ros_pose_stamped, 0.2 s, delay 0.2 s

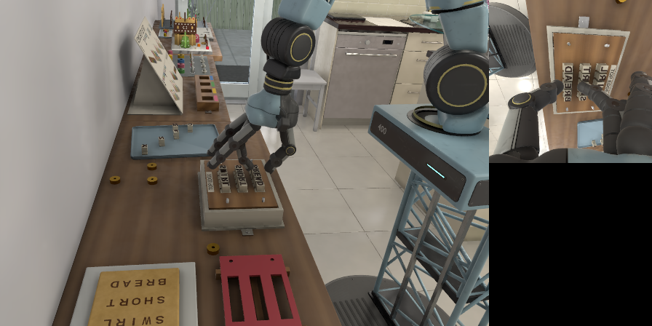R 484 -42 109, 12 -1 -99, 99 -10 12, 25, tips 0 -25 176, 30 112 167, 0 23 178, -30 109 168. Base. Camera 728 715 545, -23 -84 -48, -97 23 7
pose: {position: {x: 0.4843, y: -0.0419, z: 0.1087}, orientation: {x: 0.741, y: 0.669, z: 0.041, w: 0.043}}
gripper: {position: 0.0251}
thumb: {thumb_x: 0.0000, thumb_y: -0.0251, thumb_z: 0.1762}
index: {index_x: 0.0303, index_y: 0.1120, index_z: 0.1674}
middle: {middle_x: 0.0000, middle_y: 0.0233, middle_z: 0.1781}
ring: {ring_x: -0.0303, ring_y: 0.1095, ring_z: 0.1681}
base: {forward: 0.0000, left: 0.0000, turn_left: 0.000}

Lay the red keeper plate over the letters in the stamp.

pose: {position: {x: 0.5112, y: 0.0605, z: 0.1119}, orientation: {x: 0.744, y: 0.667, z: 0.029, w: 0.030}}
gripper: {position: 0.0232}
thumb: {thumb_x: 0.0000, thumb_y: -0.0245, thumb_z: 0.1762}
index: {index_x: 0.0303, index_y: 0.1235, index_z: 0.1580}
middle: {middle_x: 0.0000, middle_y: 0.0221, middle_z: 0.1779}
ring: {ring_x: -0.0303, ring_y: 0.1239, ring_z: 0.1577}
